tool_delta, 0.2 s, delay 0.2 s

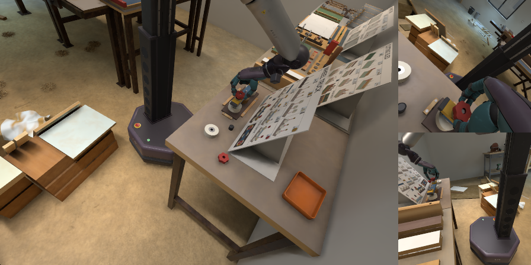R 255 491 605, 0 100 0, -89 1 45, 30, tips 16 24 124, 24 69 125, 6 70 125, -10 43 56, -22 42 51. Base. Camera 1412, 13 78 61, 99 -17 0

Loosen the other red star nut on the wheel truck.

R499501499500500499495t500499500i500501500m500501500r500500500l500500500 B500500500
